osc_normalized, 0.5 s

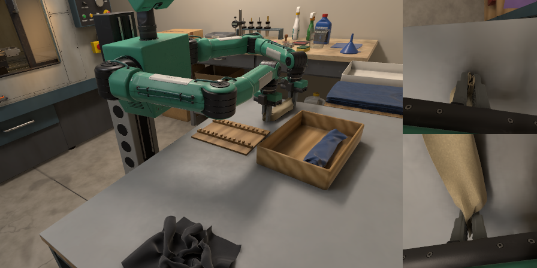R 520 145 17, 0 -2 -100, 93 -36 1, 8. L 587 339 18, 1 1 -100, 94 -35 1, 9. Base. Camera 794 -876 514, -45 76 -48, 87 48 -6

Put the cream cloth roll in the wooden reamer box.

[-0.001, 0.001, 0.162, 0.000, 0.000, 0.000, 0.92, -0.008, 0.002, 0.164, 0.000, 0.000, 0.000, 0.92, 0.000, 0.000, 0.000]
